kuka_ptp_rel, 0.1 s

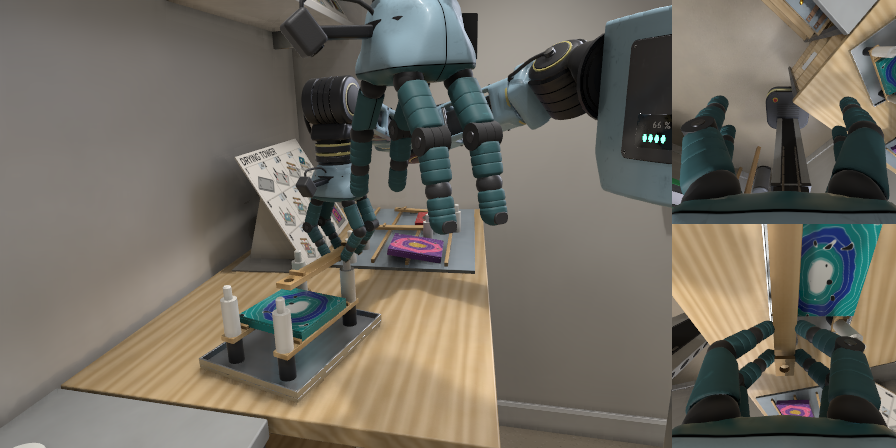R joints 48 60 -41 112 75 -107 93, 440 -295 150, -1 0 -100, 61 -79 0, 18, tips 19 -16 130, 19 18 131, -19 18 131, -19 -17 131. L joints 107 17 -87 77 -76 101 -29, 499 41 302, 0 0 -100, 0 -100 0, 112, tips 19 66 131, 19 -66 131, -19 -66 131, -19 66 131. Torso joints 710. Base. Camera 667 341 372, -31 -91 -26, -94 34 -6

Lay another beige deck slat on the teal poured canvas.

R: PTP_REL {A1 0.47, A2 0.13, A3 -0.67, A4 -0.06, A5 0.18, A6 0.31, A7 0.13}
R: GRIP(3.4)
